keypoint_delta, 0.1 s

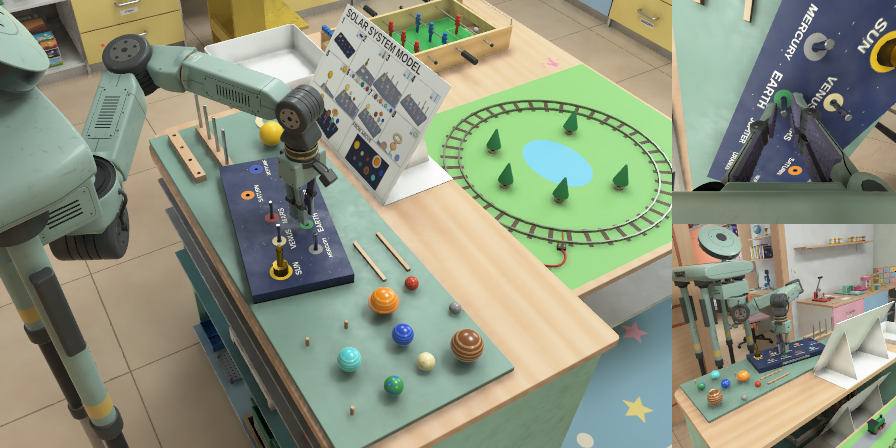R -69 953 1047, -1 100 0, -70 0 -72, 18. Base. Camera 1029, 0 69 73, 100 0 0

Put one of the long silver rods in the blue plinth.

R500488500 B500500500
